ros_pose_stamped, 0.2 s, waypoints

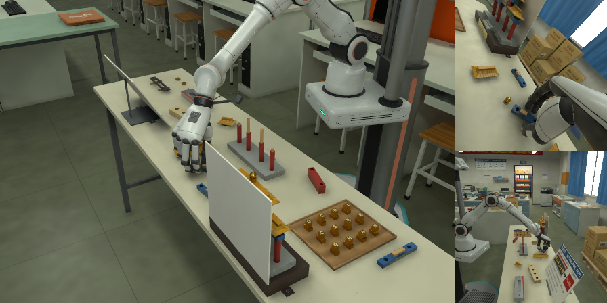R 690 307 22, 0 0 -100, 60 80 0, 34, tips 21 39 177, 34 94 178, 9 94 178, -14 57 94, -30 56 85. Base. Camera 788 1483 781, -14 -84 -52, -98 18 -2
pose: {position: {x: 0.6902, y: 0.3073, z: 0.0216}, orientation: {x: -0.314, y: -0.949, z: 0.001, w: 0.000}}
gripper: {position: 0.0342}
thumb: {thumb_x: 0.0213, thumb_y: 0.0386, thumb_z: 0.1769}
index: {index_x: 0.0336, index_y: 0.0938, index_z: 0.1783}
middle: {middle_x: 0.0089, middle_y: 0.0944, middle_z: 0.1783}
ring: {ring_x: -0.0139, ring_y: 0.0573, ring_z: 0.0937}
little: {little_x: -0.0301, little_y: 0.0555, little_z: 0.0849}
base: {forward: 0.0000, left: 0.0000, turn_left: 0.000}

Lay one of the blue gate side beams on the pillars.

pose: {position: {x: 0.6897, y: 0.3077, z: 0.0191}, orientation: {x: -0.314, y: -0.949, z: 0.000, w: -0.001}}
thumb: {thumb_x: 0.0215, thumb_y: 0.0395, thumb_z: 0.1764}
index: {index_x: 0.0335, index_y: 0.0937, index_z: 0.1784}
ring: {ring_x: -0.0139, ring_y: 0.0572, ring_z: 0.0944}
little: {little_x: -0.0300, little_y: 0.0556, little_z: 0.0840}
base: {forward: 0.0004, left: -0.0005, turn_left: 0.000}
